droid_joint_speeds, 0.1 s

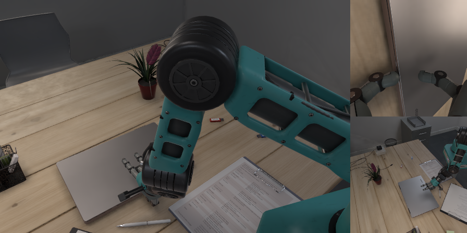R joints -61 59 119 28 -26 49, 379 374 22, 59 19 -79, 75 24 62, 22, tips 0 -19 108, 19 85 110, 0 18 109, -19 85 110. Camera -127 442 676, 74 -23 -63, -29 -96 1

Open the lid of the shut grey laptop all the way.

[0.00, -0.01, 0.00, 0.00, 0.01, -0.01, 0.81, 0.000, 0.000, 0.000, 0.000, 0.000, 0.000, 0.000, 0.000, 0.000, 0.000, 0.000, 0.000]
